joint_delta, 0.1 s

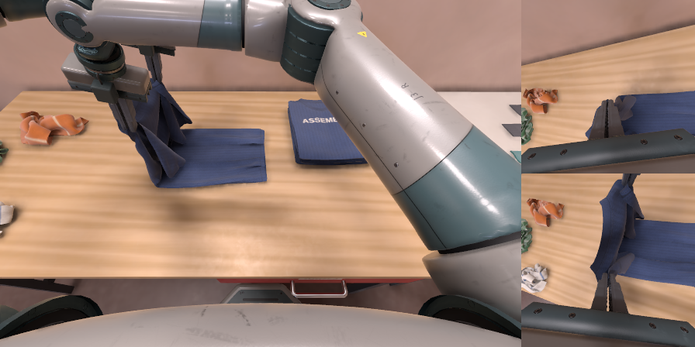R joints 98 -17 -86 75 88 -78 91, 527 328 1066, 13 28 -95, 5 -96 -27, 5. L joints 109 35 -113 81 84 -81 49, 765 331 1052, 26 28 -92, 8 -96 -27, 3. Torso joints 715. Base. Head 0 55. Camera 129 4 1429, 57 0 -82, 0 -100 0

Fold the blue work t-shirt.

R487533498548487518512502 L495479495503486494529497 E501500
